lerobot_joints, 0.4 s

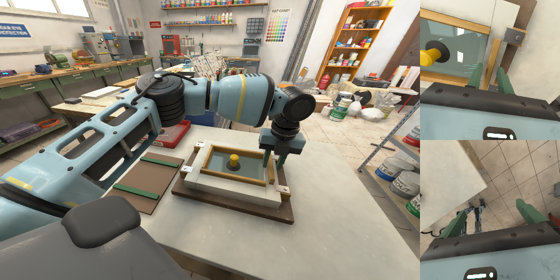R joints 4 123 38 112 121 -87 38, 429 -350 197, 0 0 -100, 0 -100 0, 110. L joints 133 16 -103 75 106 -85 77, 580 71 86, 0 -1 -100, 34 -94 1, 32. Torso joints 384. Base. Camera 194 50 422, 66 46 -59, 57 -82 0
{"right_j1.pos": 4.4, "right_j2.pos": 123.3, "right_j3.pos": 37.7, "right_j4.pos": 111.5, "right_j5.pos": 121.2, "right_j6.pos": -87.0, "right_j7.pos": 38.4, "right_grip.pos": 100, "left_j1.pos": 133.3, "left_j2.pos": 15.6, "left_j3.pos": -102.9, "left_j4.pos": 74.6, "left_j5.pos": 106.2, "left_j6.pos": -85.1, "left_j7.pos": 76.8, "left_grip.pos": 29, "t1.pos": 383.8, "forward.pos": 0.0, "left.pos": 0.0, "turn_left.pos": 0.0}

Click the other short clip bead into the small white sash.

{"right_j1.pos": 4.4, "right_j2.pos": 123.3, "right_j3.pos": 37.7, "right_j4.pos": 111.5, "right_j5.pos": 121.2, "right_j6.pos": -87.0, "right_j7.pos": 38.4, "right_grip.pos": 100, "left_j1.pos": 133.3, "left_j2.pos": 15.6, "left_j3.pos": -102.9, "left_j4.pos": 74.6, "left_j5.pos": 106.2, "left_j6.pos": -85.1, "left_j7.pos": 76.8, "left_grip.pos": 0, "t1.pos": 383.9, "forward.pos": 0.0, "left.pos": 0.0, "turn_left.pos": 0.0}
